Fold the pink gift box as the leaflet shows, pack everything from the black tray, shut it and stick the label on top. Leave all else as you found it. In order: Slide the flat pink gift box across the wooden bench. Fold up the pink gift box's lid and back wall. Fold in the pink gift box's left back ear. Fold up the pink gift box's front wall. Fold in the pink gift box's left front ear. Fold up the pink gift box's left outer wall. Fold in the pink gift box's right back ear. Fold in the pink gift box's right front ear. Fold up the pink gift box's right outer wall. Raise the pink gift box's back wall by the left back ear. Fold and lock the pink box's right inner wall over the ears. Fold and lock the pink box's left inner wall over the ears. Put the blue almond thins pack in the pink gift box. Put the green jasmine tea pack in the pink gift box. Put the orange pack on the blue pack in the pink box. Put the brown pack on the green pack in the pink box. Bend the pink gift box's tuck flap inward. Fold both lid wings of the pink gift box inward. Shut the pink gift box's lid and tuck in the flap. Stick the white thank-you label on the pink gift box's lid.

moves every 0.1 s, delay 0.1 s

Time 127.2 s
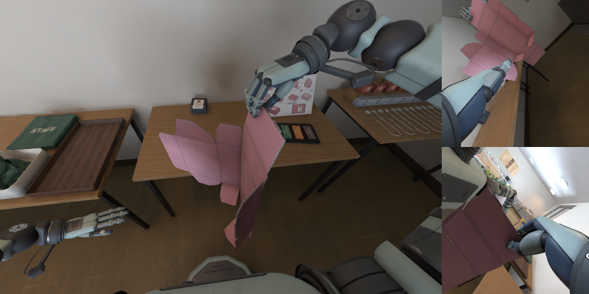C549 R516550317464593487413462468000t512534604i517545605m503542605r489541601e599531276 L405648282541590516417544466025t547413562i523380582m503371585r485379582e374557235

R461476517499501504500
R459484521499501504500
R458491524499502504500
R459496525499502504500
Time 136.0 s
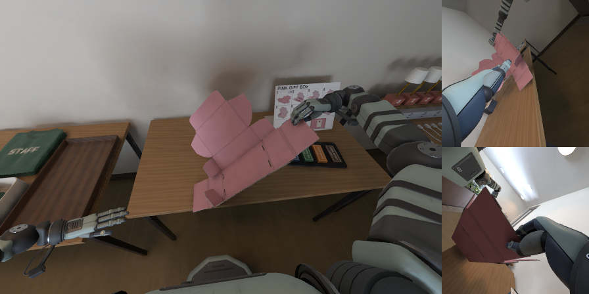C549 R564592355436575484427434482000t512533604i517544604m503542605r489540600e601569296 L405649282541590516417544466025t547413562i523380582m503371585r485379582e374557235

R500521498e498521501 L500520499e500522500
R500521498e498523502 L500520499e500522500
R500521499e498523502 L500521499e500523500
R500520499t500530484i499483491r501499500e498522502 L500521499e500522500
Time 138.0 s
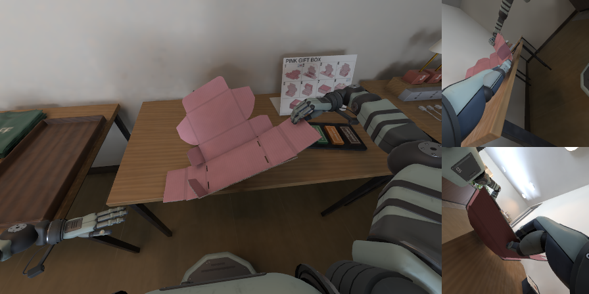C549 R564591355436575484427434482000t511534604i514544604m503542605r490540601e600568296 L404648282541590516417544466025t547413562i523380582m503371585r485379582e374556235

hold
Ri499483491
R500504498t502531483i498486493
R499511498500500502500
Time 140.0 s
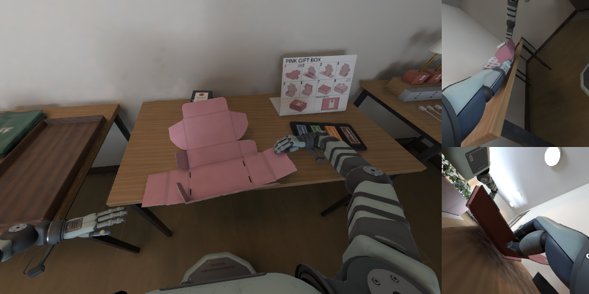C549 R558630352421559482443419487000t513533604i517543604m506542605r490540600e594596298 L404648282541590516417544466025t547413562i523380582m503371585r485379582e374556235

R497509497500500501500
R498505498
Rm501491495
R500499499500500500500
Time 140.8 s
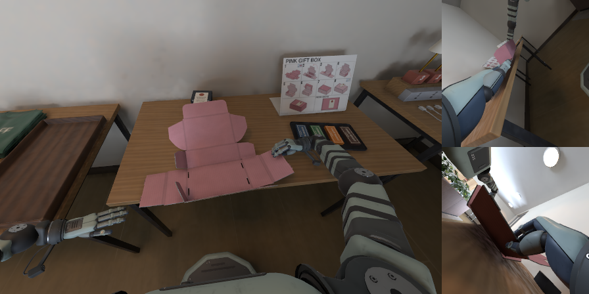C549 R557634351420558482444418487000t512533604i517543604m502541605r491539600e592599299 L405648282540590516417543464025t547413562i523380582m503371585r485379582e375555235

L515489510494486509500e517468523
L517488512494485510500
L518488513494485510500
L519489515494485510500
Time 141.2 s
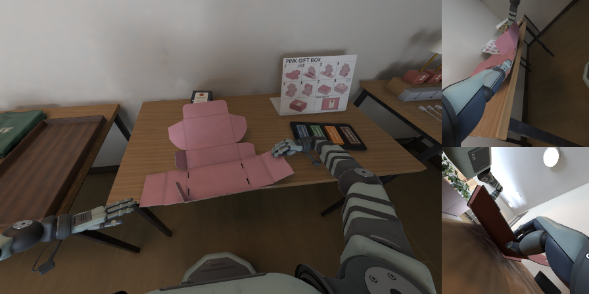C549 R557635351420558482444418487000t512533604i517544604m502541605r491539600e592599299 L410644287525596514421529446025t547413562i523380582m503371585r485379582e381543243

L520491517493486510500
R500499499 L522493520492488510500
L524497524491490510500
L522503523492492508500
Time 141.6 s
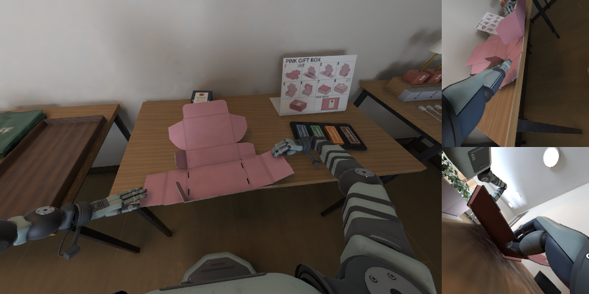C549 R557634351420558482444418487000t512533604i517544604m502541605r491539600e592599299 L418640294508599507431510428025t547413562i523380582m503371585r485379582e390532250

L516508516494495506500
L509513508497497503500
L503516502499499501500
L499518500
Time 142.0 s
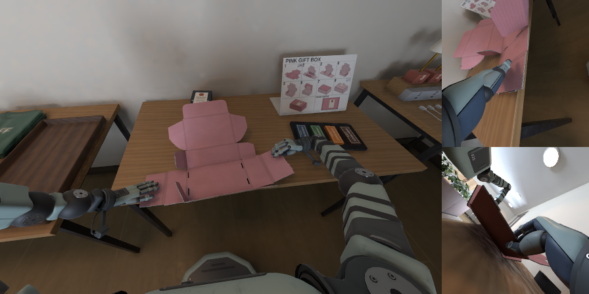C549 R557635351420557482444418487000t512533604i517544604m502541605r491539600e592599298 L424644301498600497437497422025t547413562i523380582m503371585r485379582e397531261

Ri499486493 L499517499
L499514499m500501501
Ri499488494r500496497 L499508499
Lm500503504
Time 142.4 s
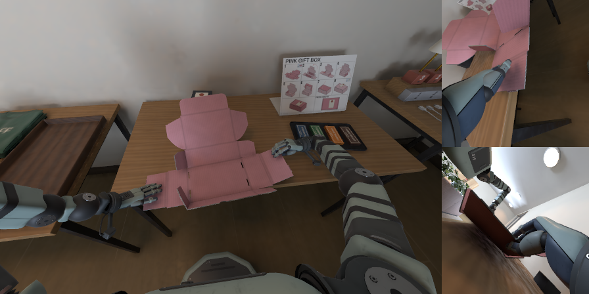C549 R557634351420558482444418487000t511533604i518542604m502542605r490541601e592599299 L424650302499600498437498423027t547413562i523379581m504368582r485378581e394537266

Li499501501m500504505
Rt504532482i498489495r501496498
R499501497499501500500 L497503498498502502500m500505506
R500503491499502500500 L493503497497506502500m500506507
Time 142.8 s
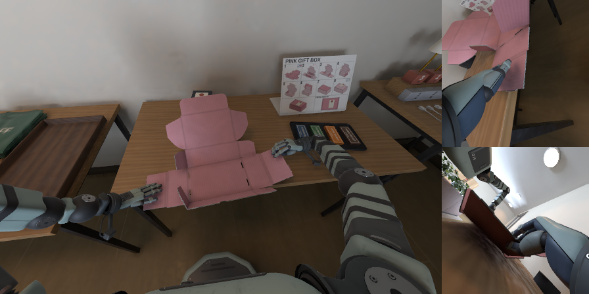C549 R557634352420558482444418487000t511533604i518543604m502542605r490541600e592599299 L424650302499600500437499422027t547413562i523379581m504368582r485378581e393538265

R501503486499502500500i500486493r501496498 L492502497497506502500
R501501483500503500500 Li499502502m500507508r500502502
R501499482500504499500
R502499482499504499500i499488494 L498503496i500502502m500508509
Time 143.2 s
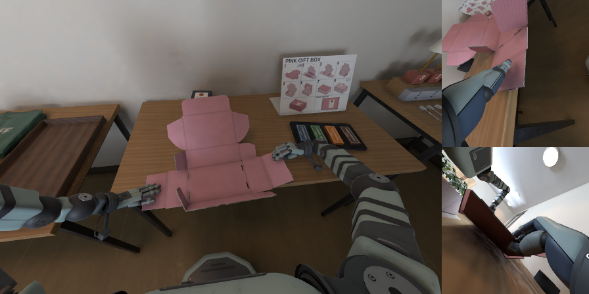C549 R557636347419557485444418489000t511533604i517542604m502542605r490542600e599598293 L422650301499600500432499426027t547413562i522379580m503368582r485378581e393538264

R501499487500502500500t502517493i499494497m502495497r500498499 Li500502502m501508509
R500499493t499500500i499500500m500499500r500499500 Li500502502
Rt500499500m500501500r500501500 Li500502503m501509510
Ri500501500
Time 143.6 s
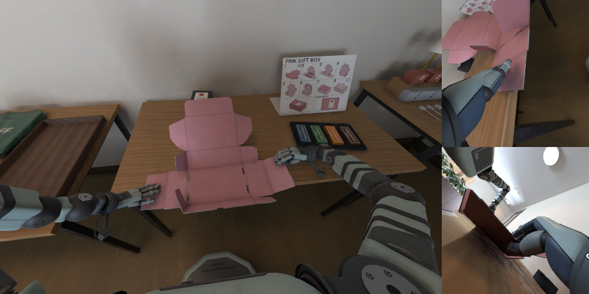C549 R558636342419557488443418491000t511531605i517543604m502543605r490542600e605596287 L422650302499600500432499426026t547413562i522380581m503369583r485378582e393538265

Rt500501499i501501500m499502500r500502500 Li501501502m501510510
Rt500501499i501502500r500502500 L498504497497501502500i501501501m501510511
Rt500497499i500505500m499505500r500504500 Lm501511511
Rt501493499i500510500m500509500r500507501 Li501499499
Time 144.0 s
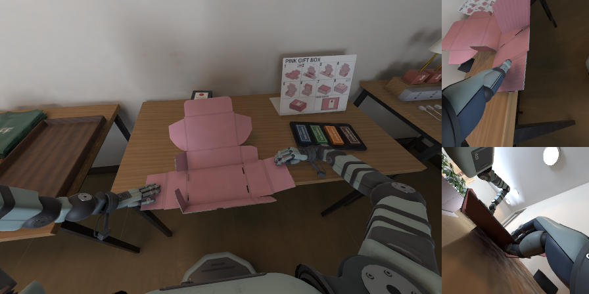C549 R558636342419557487443418491002t511529605i518544604m501544605r490543600e606596287 L422650302499600500432500427025t547413562i522380582m503370583r485379582e393538265

Rt502490500i500512501m501511501r500511502 Li501500500m502511511
Rt502491500i500508501m501508500 Li501500500m502511511
Rt501496500r500506501 L498504496i500502502r501500501
Rt501500500m501502500 Li500501501m502512512
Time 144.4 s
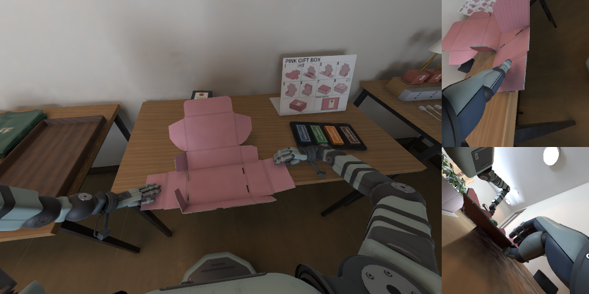C549 R558636342419557487443418491023t513520604i518556605m502555606r490554602e606596287 L422650302499600500432500427025t547413562i523380582m503370584r485379582e393538265

R503497500t500502500m501501500 Li500500499
R510492501t500503500r500501500 Li500500499r501503503
R516487501t499497500i500505500m501505500r500506500 Lm502513512
R518484501500500499500t499492500i500508500m500508500r500509500 Lm502513513r500502502
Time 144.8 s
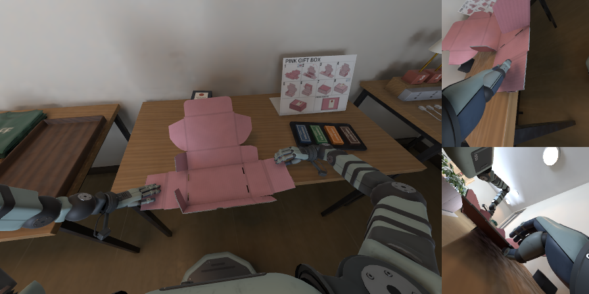C549 R560634342419557487443418491024t513520604i518556605m503557605r490556602e606596287 L422650302499600500432500427025t547413562i523380581m504370584r486379583e393538264

R515480498501500495500t499487500i500510500m500510500r500511500 Lr500499499
R508472493502499490500t500489500 Lr500499499
R503470489502499487500t500497500i500504500 Lr500499499
R500472488502499487500
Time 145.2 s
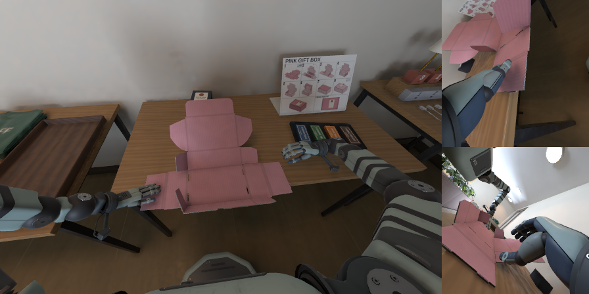C549 R566626341423563488438422490045t512509604i518566605m503567605r490567602e609588285 L422650302499600501432500427025t547413562i523380581m504370585r486379583e393538264

R499476489502500488500t500503500 Lr500500499
R498477490502500489500 Lr499499498
R499476489502499489500 Lm502514513r500500499
R499478489501499489500
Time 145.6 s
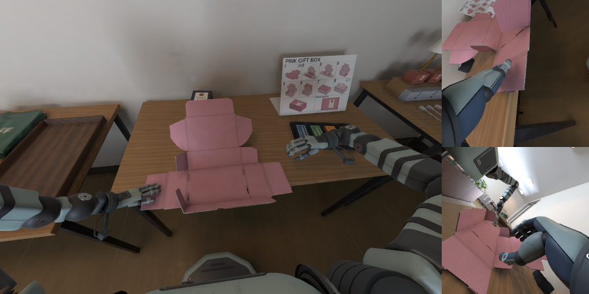C549 R566617337435576490425435487045t512510604i518568605m503568605r490569602e614572279 L422650302499600500432500427025t547413562i523380581m504370584r485378582e393538265

R500485493501500492500
R500494497 Lm502514513
hold
hold
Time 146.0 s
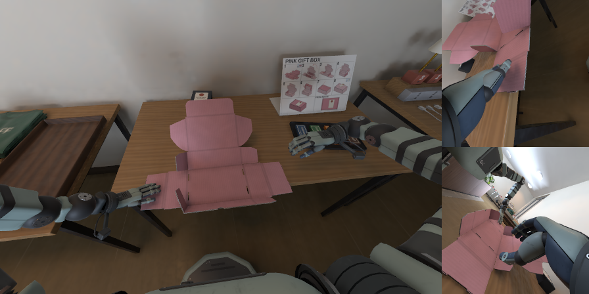C549 R566611335444582490419443486045t512510604i518568605m503568605r490569602e615562276 L423650302500600501432500427025t547413562i523380581m504371585r485378581e393538265

Lm502515513
hold
R498498499
hold
hold
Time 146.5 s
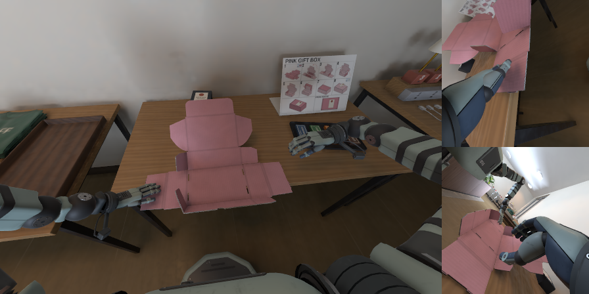C549 R566611335444582490419443486045t512510604i518568605m503568605r490569602e615562276 L422650302500600501432500427025t547413562i523380581m504371585r486378581e393538264

Lm502515513
hold
Rt501500500i500501500 Lm502515514
Rt514507501i500509500m500504501
Rt535524495i502524495m500517501r499509500
Rt544542482i503539486m500538497r498527497
Rt530555467i504540479m500550484r496543487
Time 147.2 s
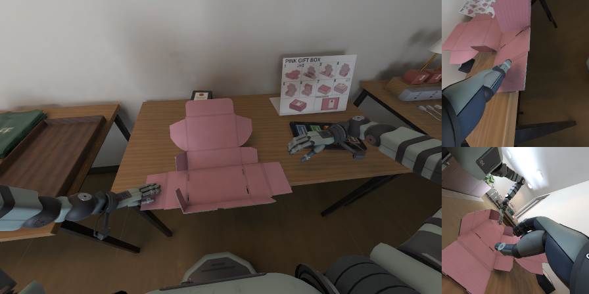C549 R566611335444582490419443486046t538524603i519585603m503580607r489575602e615562276 L422650302499600501432500427025t547413562i523380581m504371585r485378581e393538265

Rt497557462i503524485m501540480r497538484
Rt487538474r498521487
Rt489517488i501505494m500508492r499508493
Rt494505497r499504495
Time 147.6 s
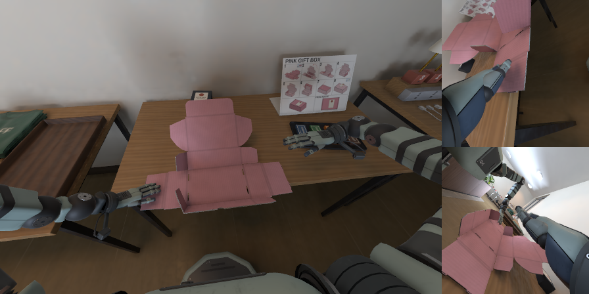C549 R566611335444582490419443486024t551585564i522617586m504627588r486617587e615562276 L422650302500600501432500427025t547413562i523380581m504371585r486378581e393538265

R498501499r499504495
R496507498500501497500
R492516497501502494500
R487525495501503491500
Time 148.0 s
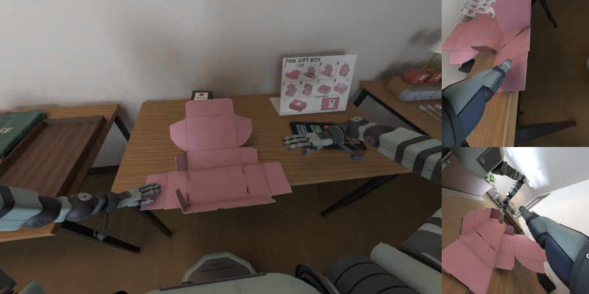C549 R565613334446583491418445487024t547587562i523620581m503629586r485621582e614562276 L422650302499600501432500427025t547413562i523380581m504371585r486378581e393538264

R483532493501503488500t501500500
R481536493502504487500e495493506
R481538492502505486500e495496507
R480538492502505486500
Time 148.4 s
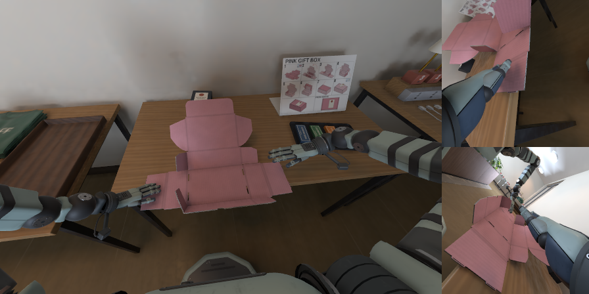C549 R559628332460592495409460490025t548587562i523620581m503629586r485621582e613558278 L423650302500600501432500427025t547413562i523380581m504371585r486378581e393538265

R477536492502504487500t499500500
R468531494501503490500
R459525495501502494500t498501500
R454518496501501497500
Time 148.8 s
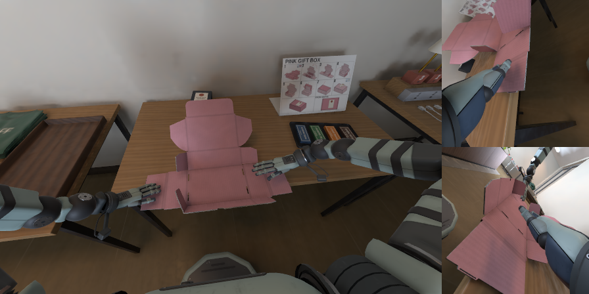C549 R548643329476597498403476494025t548587562i523620581m503629586r485621582e609557284 L422650302499600501432500427025t547413562i523380581m504371586r486378581e393538265

R455514497t499500500
R466515498t499500500
R479519498500500501500t500499500 Lm502516513
R490521499t501500500
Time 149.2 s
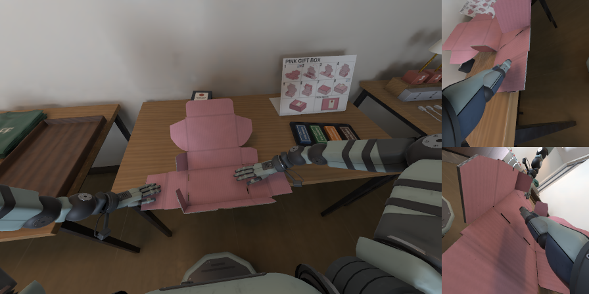C549 R533650328478598499403478495024t546587562i523620581m503629586r485621582e601560293 L423650302500600501432500427025t547413562i523380581m504371585r486378581e393538265

R494522499
R496522500 Lm502516514
R497521499 L497503495m502517514
R498517498i499500500m500498503r500499501 L497494495
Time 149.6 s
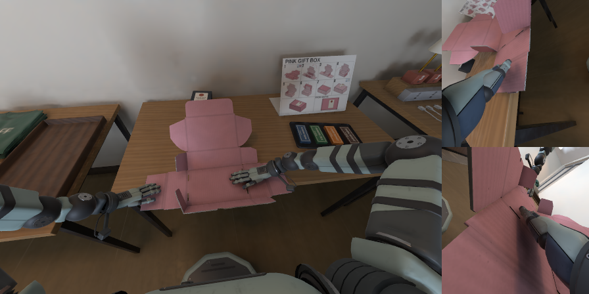C549 R530658329475597499403475494028t547587562i523623578m504633581r485624579e598565298 L422650302499600501432500427024t547413562i523380581m503372586r486378581e393538265

R499513498i500498503m500495507r500497505 L497486494497501501500
Rm500492510r501495507 L494490484502503497500
Ri500496507m500493509r500494508 L491498473507505491500m501507505
Rt500499502i499495508m500492510 L490507466510506488500m499491494
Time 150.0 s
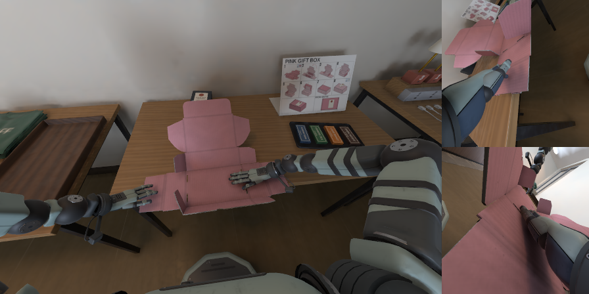C549 R529659329472596500404472494030t547588561i523625574m504635578r485627576e597568298 L421646297503600503430504429016t547413562i523380581m506388599r486378581e392534261

L490512466511506487500m498488491
Rt500499502i499491511m500492510r500494508 L492514466512507487500m498489491
Ri499491511m500491511r500493508 L493514468512507487500m499492492
Rt501499501i499491511m500490512r500492509 L494513472510506488500
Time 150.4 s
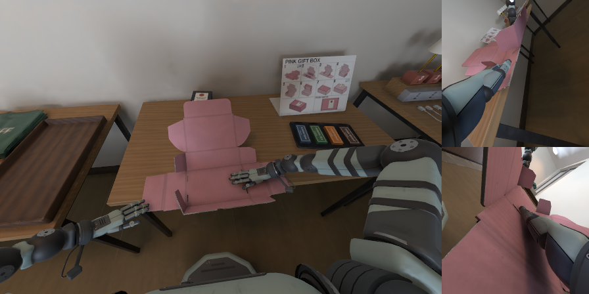C549 R530659329472596500404472494029t548587562i523624577m504633579r485625577e598568299 L419650284523596519427529438022t547413562i523380581m504376590r486378581e380546247

Rt501499501i499491510m500490512r500493508 L496511476508504490500m500496496
Ri499490511m500489512r500491509 L498506486505502495500
Rt499501499i499489511m499488513r500491510 L500502495501501498500
Ri499492508m500487513
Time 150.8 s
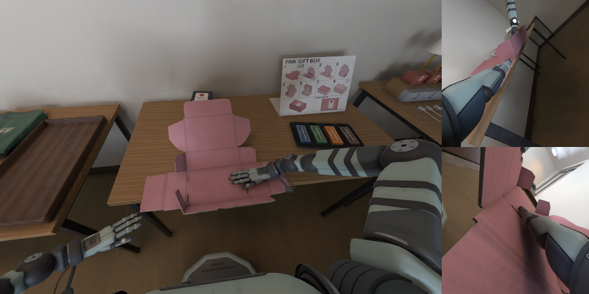C549 R529658330471596500405471494028t548586564i523622580m504631583r485623581e599569299 L418654277535590527428544446025t547413562i523380581m504371585r486378581e374558240

Ri499489510m500487513
Ri500492507r501492508
Rt499500500i499489509m500487513
Ri499492506m500487513 L500500502
Ri499491507
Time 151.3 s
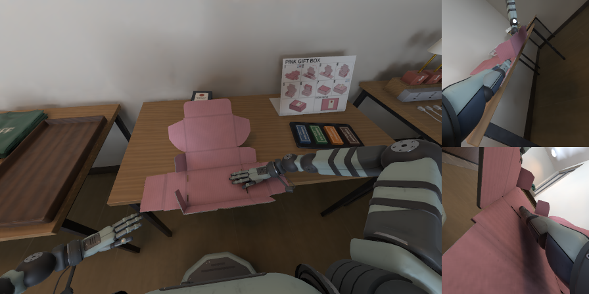C549 R529658330470595500405470494026t547587562i523621581m504630584r485622582e599569299 L418654277535590526428544446025t547413562i523380581m504371585r486378581e374558240

Ri499492506m500486513 L501499502
Ri500495504 L501499501
Ri499493507m499485514
Ri499493508
